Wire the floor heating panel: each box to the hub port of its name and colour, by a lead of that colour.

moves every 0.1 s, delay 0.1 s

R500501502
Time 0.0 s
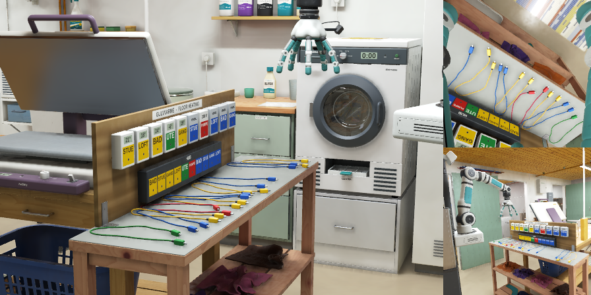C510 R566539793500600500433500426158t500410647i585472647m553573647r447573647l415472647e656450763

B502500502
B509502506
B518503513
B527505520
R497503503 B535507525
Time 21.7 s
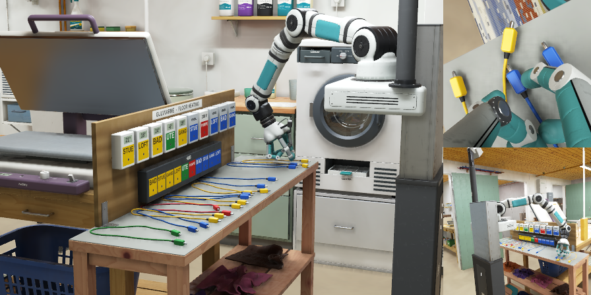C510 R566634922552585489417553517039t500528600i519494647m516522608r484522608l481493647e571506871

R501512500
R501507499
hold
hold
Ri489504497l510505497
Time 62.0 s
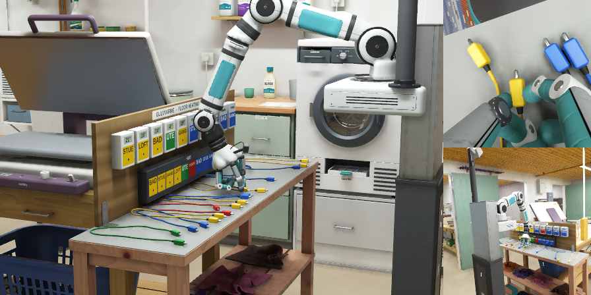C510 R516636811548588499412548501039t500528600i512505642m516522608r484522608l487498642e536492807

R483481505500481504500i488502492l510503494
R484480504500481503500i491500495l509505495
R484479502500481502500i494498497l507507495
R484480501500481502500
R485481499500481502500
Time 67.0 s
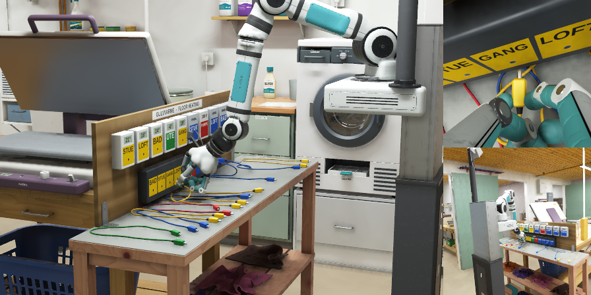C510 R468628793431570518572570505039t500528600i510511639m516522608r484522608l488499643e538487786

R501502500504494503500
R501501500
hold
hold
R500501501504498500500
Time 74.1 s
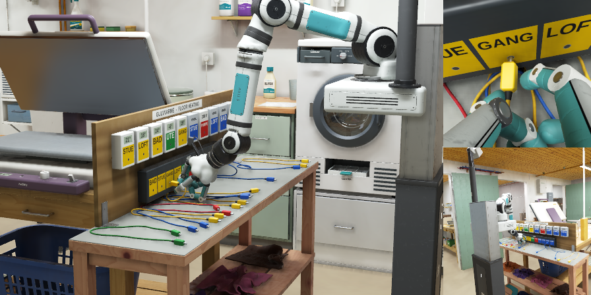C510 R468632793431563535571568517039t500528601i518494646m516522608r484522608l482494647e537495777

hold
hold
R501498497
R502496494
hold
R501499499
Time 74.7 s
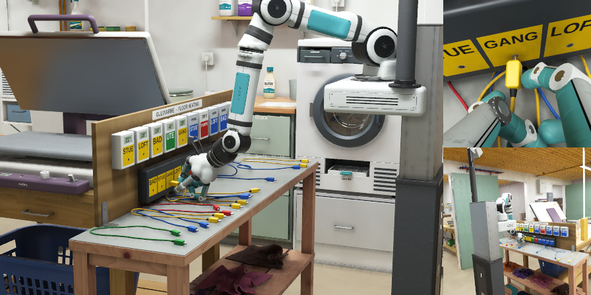C510 R468631791431563535571568517039t500528600i519494646m516522608r484522608l481494647e538494776

hold
hold
Ri492502500l508503500
Rl509503499
Ri490503498l510503498
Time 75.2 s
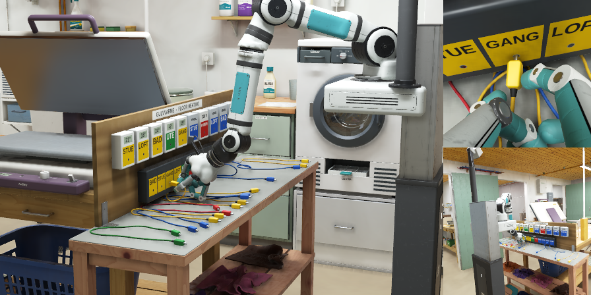C510 R468631791431563535571568517039t500528600i517495647m516522608r484522608l484495647e538494776

Ri488504495l512504495
Ri487504494l513504494
Ri490502495
Ri492501496l508502496
hold
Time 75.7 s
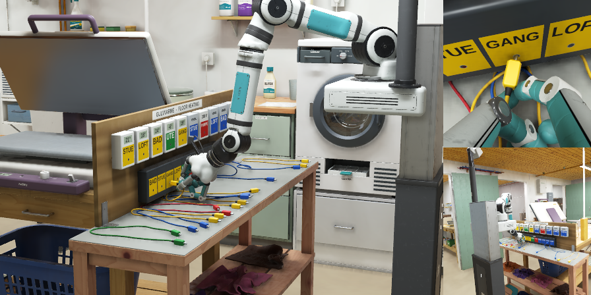C510 R468631791431563535571568517039t500528601i507500644m516522608r484522608l494499644e538494776

hold
Ri507495501l492497501
hold
Ri508495502l492497501
Ri510496503l491497502
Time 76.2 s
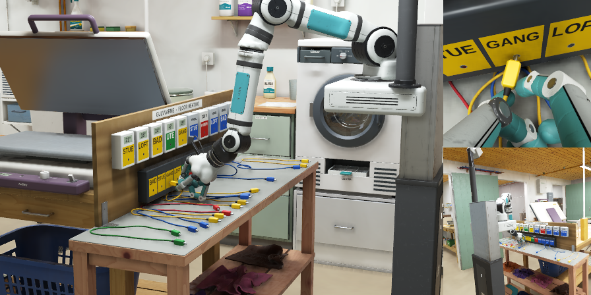C510 R468631791431563535571568517039t500528600i511496644m516522608r484522608l489497645e538494776

Ri507498502
hold
hold
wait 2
R500498497
R498496495
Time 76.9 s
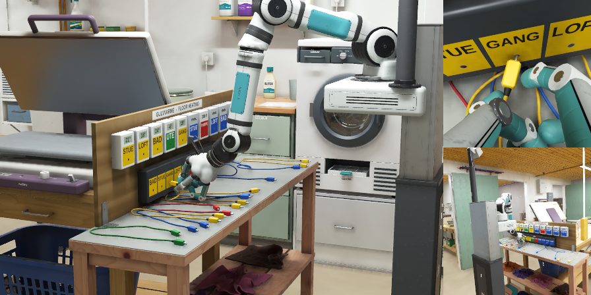C510 R468631791431563535571568517039t500528600i519494647m516522608r484522608l481494646e538494776

R499497496
hold
hold
hold
Ri491503499l509503499
hold
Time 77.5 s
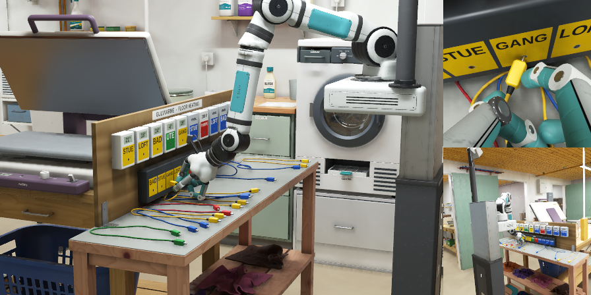C510 R467630790431563535571568517039t500528600i519494647m516522608r484522608l481494646e538493775

Ri490503498l510503498
Ri488503495l512504495
Ri486501494l513504494
Rl514504493
Rl514504492
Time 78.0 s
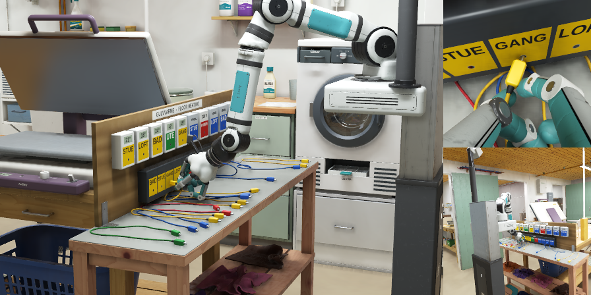C510 R467630790431563535571568517039t500528600i508500645m516522608r484522608l493498644e538493775

Rl509502495
Ri494498497l506501496
Rl504501497
hold
hold
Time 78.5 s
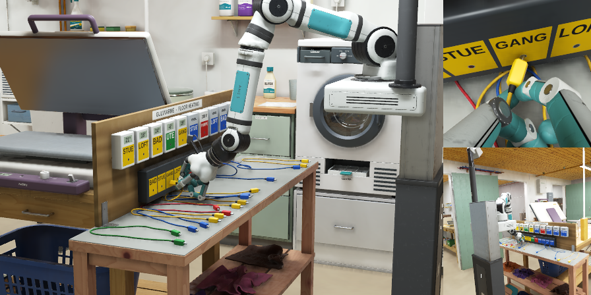C510 R468630790431563535571568517039t500528601i506501644m516522608r484522608l495499644e538493775

Ri507494501l492497501
Ri507495501
Ri507495501l492497501
Ri508494501l491497502
Ri508493501
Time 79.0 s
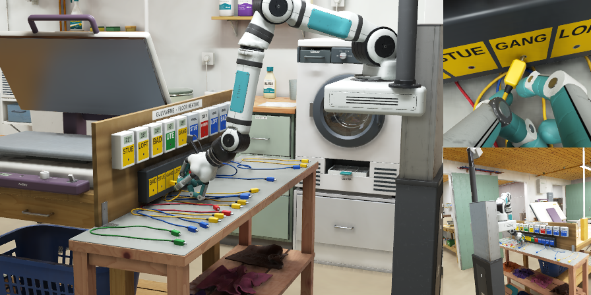C510 R467630790431563535571568517039t500528600i512497644m516522608r484522608l487496645e538493775

Ri509493502
Ri513493504
Ri513497505
Ri502502502
Ri494505499
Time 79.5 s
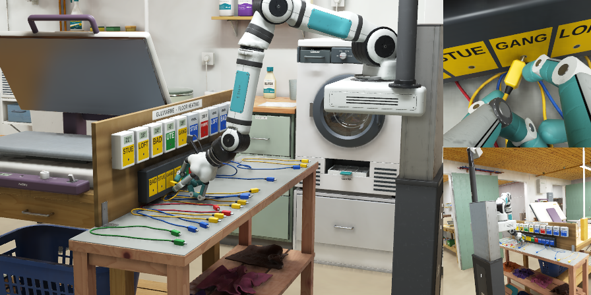C510 R467630790431563535571568517039t500528601i527488648m516522608r484522608l481493647e538493775

Ri492504498
Ri494503498
R500500500
R498501499
R496502498
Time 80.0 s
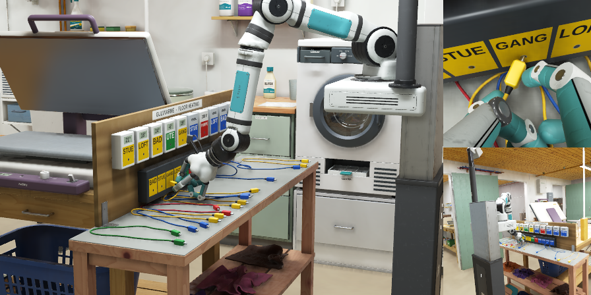C510 R467630790431563535571568517039t500528600i520493647m516522608r484522608l481493647e538493775

R497501498
R499500499i499499500
Ri498497500
Ri497495500
Ri499495500l508503500
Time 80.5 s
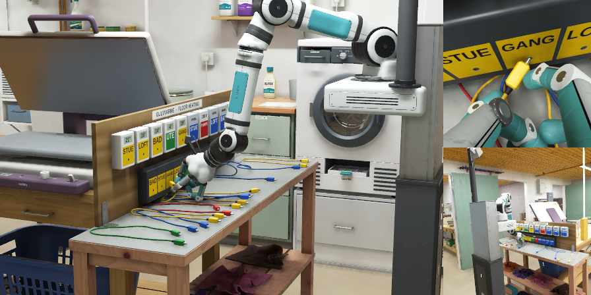C510 R466630789431563535571568517039t500528600i520496647m516522608r484522608l481493647e538494775

Ri491500500l509504499
Ri491499500l510504497
Rl513504495
Rl513504494
Rl513504494
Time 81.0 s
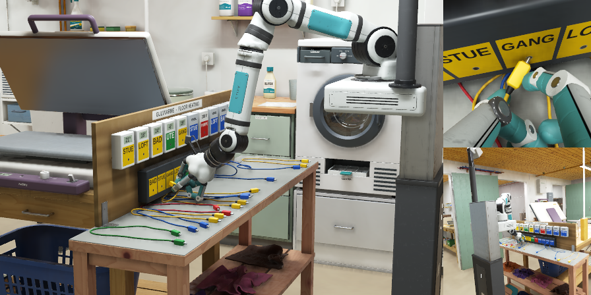C510 R466630789431563535571568517039t500528600i517498648m516522608r484522608l487496647e538494775

Rl513505493
Rl514505491
Rl514506490
Rl513506489
Rl505503496
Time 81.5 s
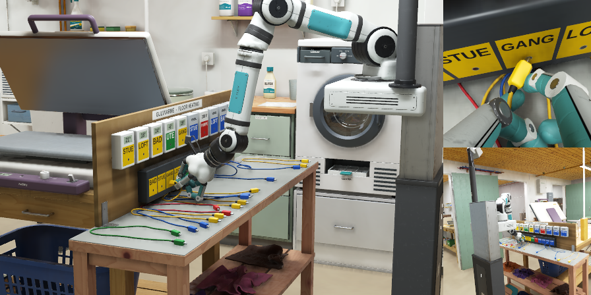C510 R466630789431563535571568517039t500528600i516499648m516522608r484522608l502500640e538494775

Rl497499502
Rl495498504
hold
Rl498500501
hold
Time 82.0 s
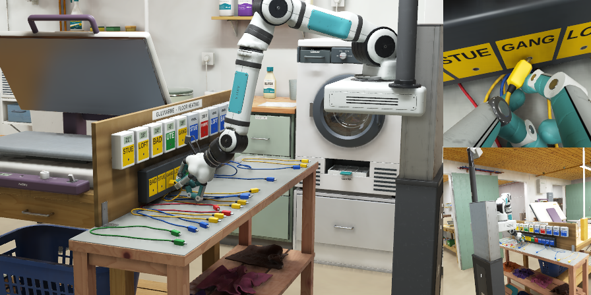C510 R466630789431563535571568517039t500528600i515498648m516522608r484522608l500499641e538494775

hold
hold
Ri499499499l491498502
Ri503498499
Ri507496500l490497503
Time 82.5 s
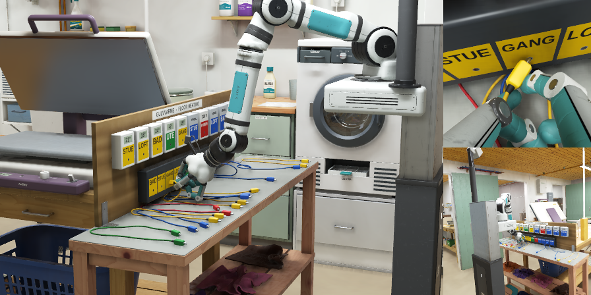C510 R466630789431563535571568517039t500528600i514499647m516522608r484522608l495498642e538494775

Ri507495500l488497504
Ri510494502
Ri508494503
Ri503496503
Ri493499501
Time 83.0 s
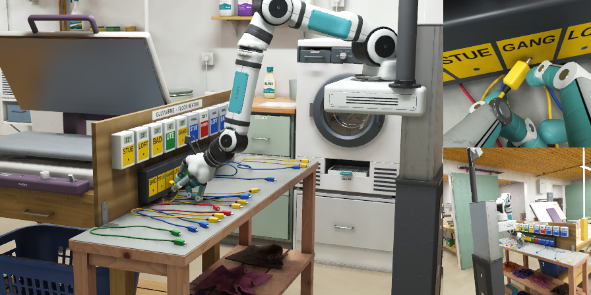C510 R466630789431563535571568517039t500528601i525495648m516522608r484522608l482494646e538494775

Rl499500500
Ri489504498
Ri496503498
Ri500502499
Ri502500499
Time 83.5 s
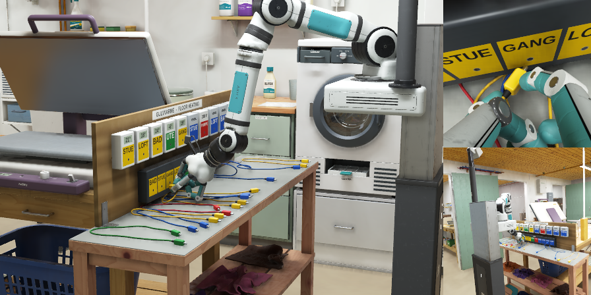C510 R466630789431563535571568517039t500528600i516496648m516522608r484522608l480494647e538494775

Ri502499500
hold
Ri502499500
Ri501499500
Ri501498500
